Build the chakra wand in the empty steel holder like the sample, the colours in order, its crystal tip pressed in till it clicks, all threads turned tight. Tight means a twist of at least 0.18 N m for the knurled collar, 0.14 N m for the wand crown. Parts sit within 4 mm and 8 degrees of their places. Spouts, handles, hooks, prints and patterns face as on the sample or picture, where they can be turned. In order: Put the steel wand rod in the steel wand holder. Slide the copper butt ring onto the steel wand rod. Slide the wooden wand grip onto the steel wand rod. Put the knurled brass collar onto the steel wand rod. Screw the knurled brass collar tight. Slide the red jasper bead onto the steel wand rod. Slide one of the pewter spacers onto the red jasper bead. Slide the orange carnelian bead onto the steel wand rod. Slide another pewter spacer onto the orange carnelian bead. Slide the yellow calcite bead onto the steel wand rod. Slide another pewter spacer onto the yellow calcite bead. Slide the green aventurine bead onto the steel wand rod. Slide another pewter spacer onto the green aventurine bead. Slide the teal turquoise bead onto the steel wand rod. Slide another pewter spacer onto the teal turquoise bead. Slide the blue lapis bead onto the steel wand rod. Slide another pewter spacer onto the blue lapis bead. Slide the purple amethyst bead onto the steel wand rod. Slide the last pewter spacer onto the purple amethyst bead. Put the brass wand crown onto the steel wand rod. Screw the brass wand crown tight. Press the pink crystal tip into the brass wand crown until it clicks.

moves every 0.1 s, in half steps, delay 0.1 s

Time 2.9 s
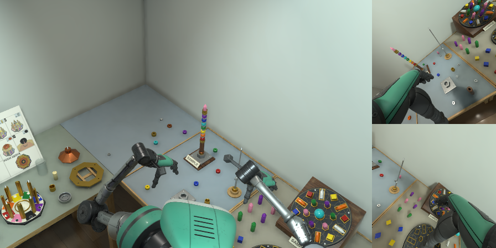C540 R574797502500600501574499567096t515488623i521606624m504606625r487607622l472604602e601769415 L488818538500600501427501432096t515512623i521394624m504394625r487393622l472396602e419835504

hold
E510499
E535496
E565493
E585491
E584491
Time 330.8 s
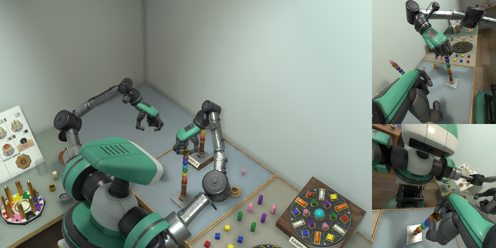C540 R510804558504598481402500482012t518528607i517565608m506544574r490540566l479539560e536785498 L469800589499595469400501503024t516481606i517426607m506457574r490460566l479461559e378805604

R500500500500504500500t500502500i500499500
R500500500500520500500t500500499i500498499l500500499
R501500499500542500500t500503498i500496498m501500498r500500497l500500498
R501500499500568500500t500505497i501493497m501500497l501500497e538492433
R503500497500592500500m500500497r500500497
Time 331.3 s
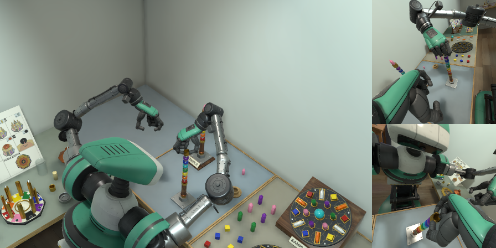C540 R509804558498598481400500510009t517529606i518563607m506544572r490540564l479539558e541785491 L469800589500595469400501503024t516481606i517426607m506457574r490460566l479461559e378805604

R503500497500608500500t501506498i501493498m500500497r500500497l501501497e548500393
R503500497500616500500m500500497r500500497
R501500499500618500500m500500497r500500497l501500498
R500500497500618500500m500500497r500500497l500500498e499462390
R500500497500618500500
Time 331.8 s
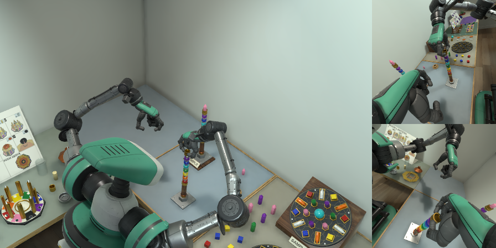C540 R509804558483598491455501590009t518530606i518563608m506544568r490540560l479540554e548781464 L469800589499595469400501503024t516481606i517426607m506457574r490460566l479461559e378805604

R499502496500618497500i501492497m500500497r500501497l500500498e462436421
R499502496500614497500
R500502497499610499500m500500497l500501498
R499502499499610499500e459450513
R499502499497612497500m500501498r499501499e478474551
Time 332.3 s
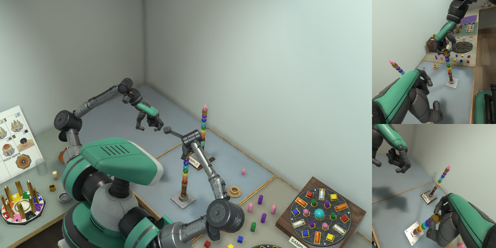C540 R509804558483598509552501585009t518530606i518563608m506544564r490541557l478541552e537766453 L469800589500595469400501503024t516481606i517426607m506457574r490460566l479461559e378805604

R499502499499610499500e489490582
R497502500499602499500t500505498i501494497r500501499l500501499e490498596
R497502500499580499500t500502499i500498499r501500500l500501500e482494581
R497502500497554497500t500499500i500501500m500499501l500499500
R499500499499516499500t500498500r500499501l500499501
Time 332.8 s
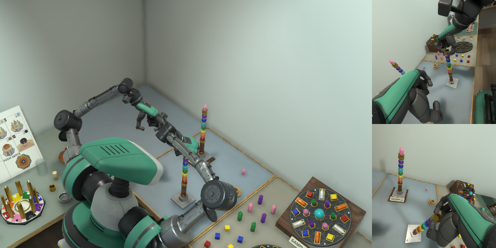C540 R509804558495598519597501524009t518530606i518563608m506545563r491541556l478541551e533763471 L469800589499595469400501503024t516481606i517426607m506457574r490460566l479461559e378805604

R500500500499480499500t500497500i500502500
R501500499500444500500t500497501i500503500e549548475
R503500500499418501500t499495500i499506500m500500501r500500501
R506500500500402503500i499506500m500499505r500499503l501499504
R503498500501394501500i499504500m500499507r500499506l501499503
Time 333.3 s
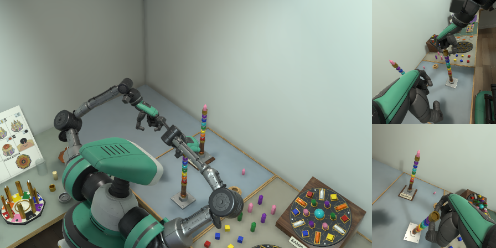C540 R509804558486598513573501569017t517524607i517569608m506544565r491540558l478540553e544775465 L469800589500595469400501503024t516481606i517426607m506457574r490460566l479461559e378805604

R500498500501390501500m500499507r500500504e545574468
R501498501501388501500m500501506r500499503l501499503
R501498504503388503500r500500502
R501500504503388503500e516554541
R500500503501388501500r500500502l500500502
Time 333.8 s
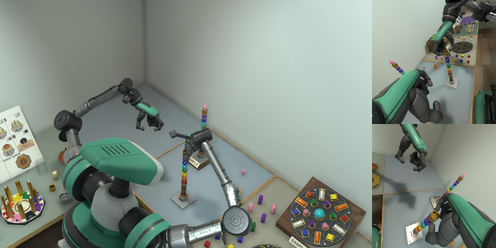C540 R509804558481598496482501598019t517523606i517571608m506544574r491540564l479539557e552792465 L469800589500595469400501503024t516481606i517426607m506457574r490460566l479461559e378805604

R499498501501388501500
R497500503501388501500r500500502e483522595
R499500504501388501500t500502500i500497500r499501501l500500501e468502598
R499500501501394501500t500505500i501495500
R497498500501404499500i501495500
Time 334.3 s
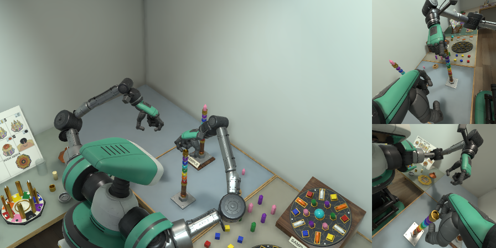C540 R510804558492598482408499539016t517525606i517568608m506544574r490540566l479539559e547797488 L469800589499595469400500503024t516481606i517426607m506457574r490460566l479461559e378805604

R499500499501424499500i501495500e458492571
R499500499500450500500t500502500i500495500
R499500499500486500500i500495500
R501500499500522497500t500498499i500499499
R504500499500556497500t500501499i501497498m500500499r500500499l500501499e532500450
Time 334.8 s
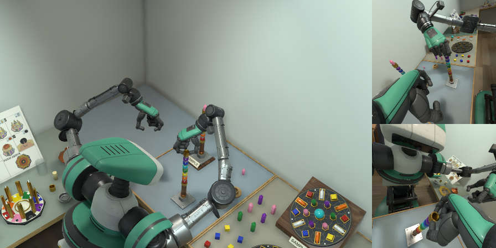C540 R510804558498598481400500509011t517527607i518563608m506544574r490540566l479539559e542797496 L469800589500595469400501503024t516481606i517426607m506457574r490460566l479461559e378805604

R501500499500582500500t501505498i501495497m500500497r500500497l501500497
R500498497500598500500t501506498e544496403
R500500497500608500500t501507498i501493498m500500497r500500497l501501497
R500500497500612500500m500500497r500500497l501500497
R500500497500614500500m500500497e512468402
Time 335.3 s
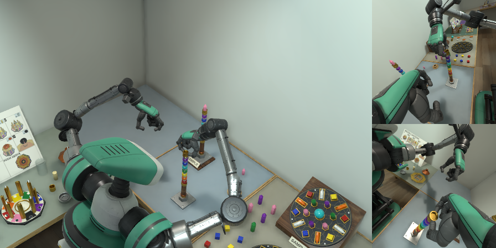C540 R509804558486598487434501575009t517529606i518563607m506544570r490540562l479540556e550796479 L469800589500595469400501503024t516481606i517426607m506457574r490460566l479461559e378805604

R500502497500614500500m500500497r500500497l500500498
R500502497500612500500i501492497m500500497r500501497l500500498
R499502496499612499500e478442459
R497502497500612497500m500500497r500501498l500501498
R497502497500612497500
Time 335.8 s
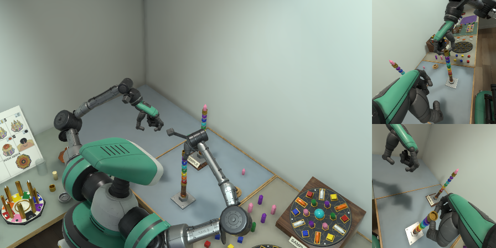C540 R509804558482598506537501593009t518530607i518563608m507544566r490541558l479540553e548781460 L469800589499595469400500503024t516481606i517426607m506457574r490460566l479461559e379805604

R497502500499612499500e451424533
R497502500499608499500m500501498r500501499l500501499e451438556
R496502499499598496500t500504498i501494497m500501499
R497502500499576496500t500502499i500497499
R499502501499552499500t500499500i500501500m500499501r500499501l500499501
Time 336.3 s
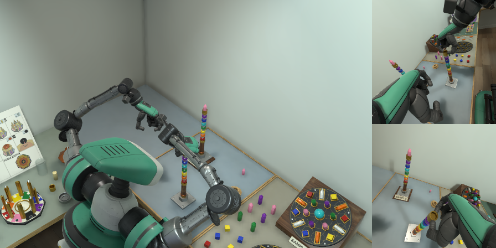C540 R509804558494598518595500531009t517530607i518563608m506545563r490542557l478541551e536767471 L469800589499595469400501503024t516481606i517426607m506457574r490460566l479461559e379805604

R500502500500514500500t500498500i500501500
R501502499500478500500t500497501i500502500
R501502499499444501500t500497501i500502500
R503500500499420501500t499495500i499506500m500500501r500500501e548546451
R503498500500402500500m500500505r500500503l501499504
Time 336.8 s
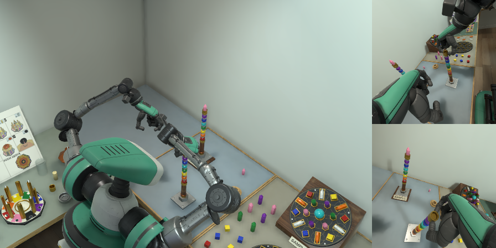C540 R509804558489598515584501554015t517526607i517567608m507544564r490540558l478540552e541772467 L469800589500595469400501503024t516481606i517426607m506457574r490460566l479461559e379805604

R501498501501392501500m500500506r500499504l501499503
R501500501501388501500m500500506e545574468
R503500503501388501500m500500505r500500502l500500502
R501498501503388503500m500500504r500500502
R500498503503388503500r500500502e516552538
